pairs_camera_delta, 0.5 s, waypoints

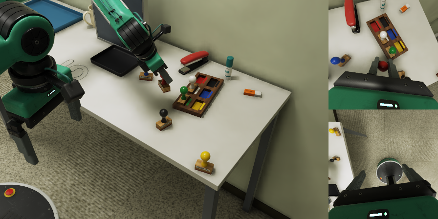R -200 46 609, 1 75 67, -45 60 -66, 110. L 8 -110 1119, 47 53 71, 37 61 -70, 26. Camera 774, -1 -75 -67

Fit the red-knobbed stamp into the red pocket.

R: position x=+0 y=+0 z=+0 rotation rx=+0.0 ry=+0.0 rz=-0.1 | L: position x=+97 y=-74 z=+38 rotation rx=+0.3 ry=+25.9 rz=+21.7 grip=-26
